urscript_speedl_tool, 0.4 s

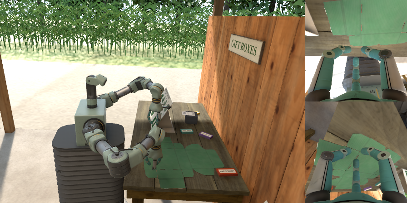R 43 815 1082, -3 97 23, -9 -23 97, 29, tips 0 -23 147, 19 11 146, -19 11 146. L 53 703 1416, 0 100 -3, 53 -2 -85, 29, tips 0 23 146, 20 -11 147, -19 -12 146. Base. Camera 904, 2 36 93, 100 -5 0

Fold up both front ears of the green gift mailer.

speedl(in_tool([0.000, 0.000, 0.000, 0.00, 0.00, 0.00]), a=5) # right
rq_move(202) # right
set_thumb([0.000, 0.000, 0.000]) # right
set_index([0.000, 0.000, 0.000]) # right
set_middle([0.000, 0.000, 0.000]) # right
speedl(in_tool([-0.003, -0.034, 0.019, -0.08, -0.11, -1.74]), a=5) # left
rq_move(201) # left
set_thumb([0.000, 0.000, 0.000]) # left
set_index([0.000, 0.000, 0.000]) # left
set_middle([0.000, 0.000, 0.000]) # left
set_base([0.000, 0.000, 0.000])
